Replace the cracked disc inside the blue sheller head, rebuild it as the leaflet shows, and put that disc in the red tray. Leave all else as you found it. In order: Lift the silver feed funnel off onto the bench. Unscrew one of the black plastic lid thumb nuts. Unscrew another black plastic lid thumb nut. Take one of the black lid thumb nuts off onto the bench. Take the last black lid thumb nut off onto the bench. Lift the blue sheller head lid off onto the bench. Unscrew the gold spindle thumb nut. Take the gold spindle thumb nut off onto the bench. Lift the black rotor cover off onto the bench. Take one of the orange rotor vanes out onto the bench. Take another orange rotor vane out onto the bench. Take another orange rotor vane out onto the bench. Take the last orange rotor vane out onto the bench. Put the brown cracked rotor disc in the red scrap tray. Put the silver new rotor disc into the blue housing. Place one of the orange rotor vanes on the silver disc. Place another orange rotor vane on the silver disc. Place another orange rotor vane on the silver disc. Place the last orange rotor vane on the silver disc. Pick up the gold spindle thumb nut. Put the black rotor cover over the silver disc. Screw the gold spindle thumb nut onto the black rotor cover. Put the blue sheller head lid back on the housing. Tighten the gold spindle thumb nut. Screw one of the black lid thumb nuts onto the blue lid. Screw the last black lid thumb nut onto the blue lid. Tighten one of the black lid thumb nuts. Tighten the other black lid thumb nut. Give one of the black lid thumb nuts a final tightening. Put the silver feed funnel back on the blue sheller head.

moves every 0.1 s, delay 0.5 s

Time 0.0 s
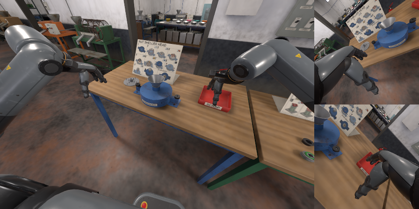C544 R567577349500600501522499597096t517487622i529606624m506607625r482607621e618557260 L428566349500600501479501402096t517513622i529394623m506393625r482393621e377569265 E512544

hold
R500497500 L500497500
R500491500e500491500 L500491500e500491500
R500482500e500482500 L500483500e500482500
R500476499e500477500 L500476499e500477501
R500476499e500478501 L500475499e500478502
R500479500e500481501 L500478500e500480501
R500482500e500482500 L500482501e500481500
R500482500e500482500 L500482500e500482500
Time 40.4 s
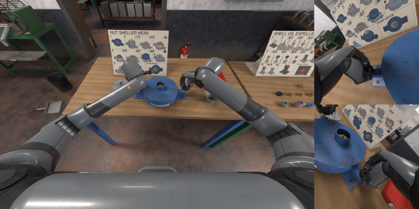C554 R543615368500600500458500591025t516525623i525568625m506566624r487540559e606585274 L464616371500600501542501409026t516476623i525433624m506434624r487459558e410592287 E500554

R500500501 L498500499
R504500508 L491500493500501500500
R510500516500501500500 L482502487e481500485
R517502526 L474514482500502499500
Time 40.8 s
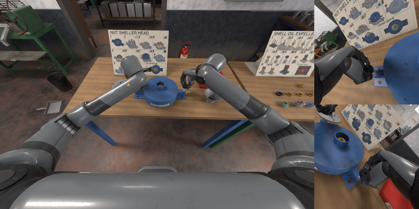C554 R544612368500600500458500591026t517524624i525568625m506565624r487542557e606583275 L464612371499600501542502409026t516476623i525433624m506434624r486458557e411591289 E500554

R522505534500502500500 L471528481500503499500
R524508538t502522493r500501500 L479538486500503500500
R524512538501502500500t502525492i499484495m500491496 L489540493
R523519535t503527491i499483495m500489496 L497533497
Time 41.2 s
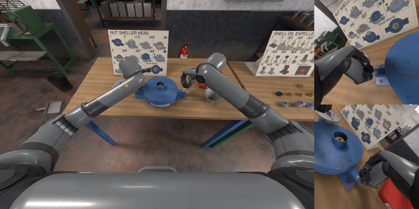C554 R545612371500600500458500591026t517524624i525568625m506565624r487542557e606583276 L462612369499600501541502409026t516476623i525433624m506434624r486458556e409591288 E500554

R521526530501502500500t503528490i499482494 L500521499
R513531520 L500509500
R505532509m500488495
R502526503501501499500
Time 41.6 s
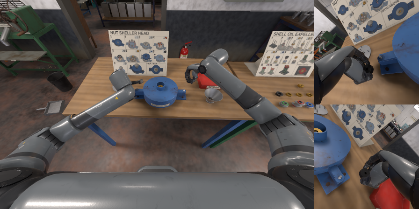C554 R555614386500600499460500592026t517525624i525568625m506565624r486543557e603581282 L452625362499600501538502407026t516476623i525433624m506434624r486458556e400594276 E500554

R501517500t503525492i499484495m500490496
R500508500t503522494i499485496m500491497
Rt503521494i499486496m500492497
Rt503524493i499485496m500491497 L500503500
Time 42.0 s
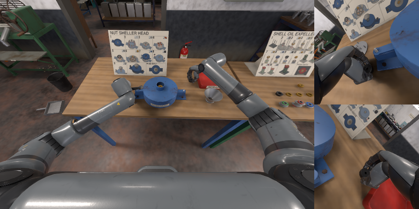C554 R562626397499600500462500593025t517525623i525568625m506566624r486543557e596582288 L451632362499600502538502407026t516476623i525433624m506434624r486458556e399596272 E500554

R500504500499500500500t503527491i499483495m500490496
Rt503529491m500489496
Rt502522494i499487496m500492497 L500503500499501500500t502479494i499512497m500509497
R500503500t501507499i500496499m500497499 L500502500t501493499i500504499m500503499
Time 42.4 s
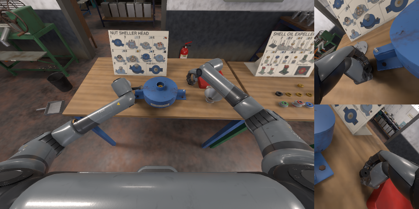C554 R562631397500600501463499593026t517524623i525568625m506565624r486543557e594584288 L451632362499600502538502407026t516476623i525433624m506434624r486458556e399596273 E500554

R500502500t500499500i500501500m500501500 Lt500501500i500499500m500499500
Rt500499500i500501500 L500501500t500501500i500499500m500499500
R500501499t500499500i500502500m500502500 L500500500t500501500i500498500m500498500
R500493499t500498500i500502500m500503500 L500492500t500502500i500498500m500498500e497495503
R500483499t500495500i501506500m500507500r500499501 L501481500t500505500i501495500m500494500r500501502
R501468497t500491500i501510500m500511501r500499505 L506467501500502500500t500510500i501490500m500489500r500501505
